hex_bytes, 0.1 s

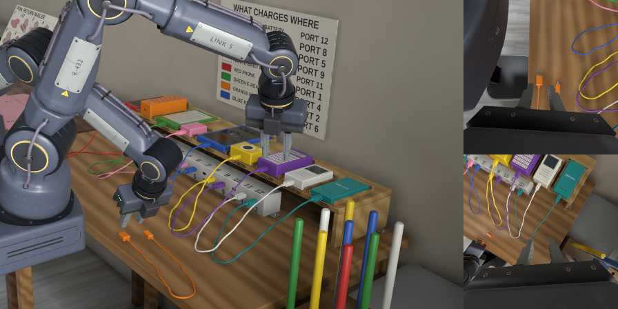R 112 433 1169, 9 94 33, 97 0 -26, 30. L -186 633 1238, -32 83 46, 82 0 57, 30. Base. Camera 696, 2 35 94, 100 -5 0

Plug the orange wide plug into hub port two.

800800800800800800B907FB7F884180B8097F5BB5800800800
